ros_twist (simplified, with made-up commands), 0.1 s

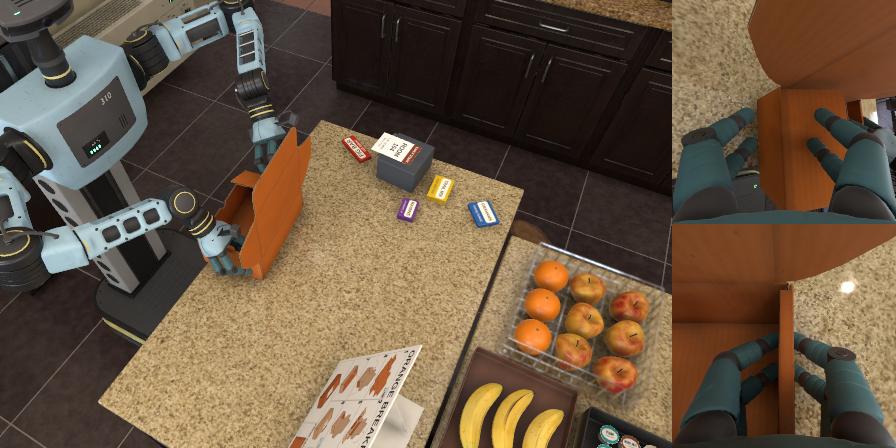R 565 -104 899, 57 3 -82, 12 -99 4, 3, tips 19 -9 129, 19 10 131, -19 9 128, -19 -11 127. L 527 138 972, 55 -45 -70, 2 -83 55, 62, tips 19 39 131, 19 -39 131, -19 -38 131, -19 35 130. Base. Camera 1045 -546 1883, -28 53 -80, 89 46 -1

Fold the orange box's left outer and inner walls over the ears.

right_twist: {linear: {x: 0.002, y: -0.004, z: -0.002}, angular: {x: 0.00, y: 0.00, z: 0.00}}
right_gripper: {position: 0.000}
right_thumb: {thumb_x: 0.000, thumb_y: 0.000, thumb_z: 0.000}
right_index: {index_x: 0.000, index_y: 0.000, index_z: 0.000}
right_middle: {middle_x: 0.000, middle_y: 0.000, middle_z: 0.000}
right_ring: {ring_x: 0.000, ring_y: 0.000, ring_z: 0.000}
left_twist: {linear: {x: 0.013, y: -0.036, z: -0.026}, angular: {x: 0.10, y: 0.08, z: 0.02}}
left_gripper: {position: 0.062}
left_thumb: {thumb_x: 0.000, thumb_y: 0.000, thumb_z: 0.000}
left_index: {index_x: 0.000, index_y: 0.000, index_z: 0.000}
left_middle: {middle_x: 0.000, middle_y: 0.000, middle_z: 0.000}
left_ring: {ring_x: 0.000, ring_y: 0.020, ring_z: 0.005}
cmd_vel: {linear: {x: 0.000, y: 0.000}, angular: {z: 0.00}}
